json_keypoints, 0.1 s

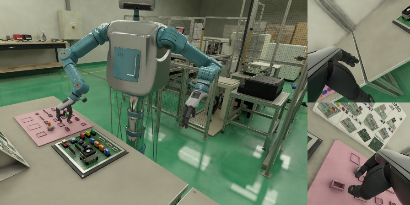R 420 -219 63, 5 -3 -100, 88 -47 6, 12, tips 15 28 125, 15 66 125, 6 43 72. L 256 491 229, 0 0 -100, -100 0 0, 96, tips 15 12 123, 21 -106 124, 4 -106 125. Base. Camera 1015 738 622, -80 -47 -38, -52 85 6
{"right": {"points": [413.7, -215.5, 182.4, 405.5, -211.1, 61.7, 433.6, -226.2, 63.5], "thumb": [14.6, 27.6, 124.7], "index": [14.9, 65.8, 125.0], "middle": [6.3, 43.2, 72.2]}, "left": {"points": [256.3, 491.6, 349.4, 198.3, 491.5, 229.4, 314.3, 491.4, 229.5], "thumb": [15.2, 12.0, 123.1], "index": [21.2, -105.6, 124.2], "middle": [4.1, -106.2, 125.3]}, "base": [0.0, 0.0, 0.000]}

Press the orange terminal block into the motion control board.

{"right": {"points": [429.2, -262.8, 181.4, 421.6, -257.9, 60.7, 448.0, -275.0, 62.5], "thumb": [14.8, 27.7, 124.7], "index": [14.8, 64.6, 125.4], "middle": [6.4, 43.2, 73.6]}, "left": {"points": [256.2, 491.6, 349.3, 198.2, 491.5, 229.3, 314.2, 491.3, 229.3]}, "base": [0.0, 0.1, 0.000]}
